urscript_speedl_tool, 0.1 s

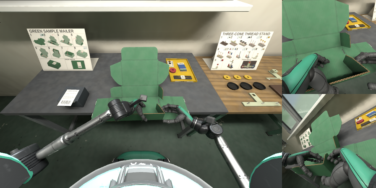R 125 472 217, -95 30 -3, -3 -1 100, 54, tips 15 12 124, 21 81 125, 4 82 125, -13 82 122, -27 84 110. L 19 491 240, 53 84 -14, 10 -22 -97, 85, tips 15 1 124, 21 -96 127, 4 -101 125, -10 -91 120, -28 -97 106. Base. Head 0 47. Camera 1306, 0 80 60, 100 0 0

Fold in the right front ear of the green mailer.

speedl(in_tool([0.025, -0.042, 0.043, 0.17, -0.01, -0.05]), a=5) # right
rq_move(111) # right
set_thumb([0.000, 0.000, 0.000]) # right
set_index([-0.002, 0.015, -0.001]) # right
set_middle([0.000, 0.000, 0.000]) # right
set_ring([0.000, 0.000, 0.000]) # right
set_little([0.000, 0.000, 0.000]) # right
speedl(in_tool([0.000, 0.000, 0.000, 0.00, 0.00, 0.00]), a=5) # left
rq_move(30) # left
set_thumb([0.000, 0.000, 0.000]) # left
set_index([0.000, 0.000, 0.000]) # left
set_middle([0.000, 0.000, 0.000]) # left
set_ring([0.000, 0.000, 0.000]) # left
set_little([0.000, 0.000, 0.000]) # left
set_base([0.000, 0.000, 0.00])
set_head([0.00, 0.00])
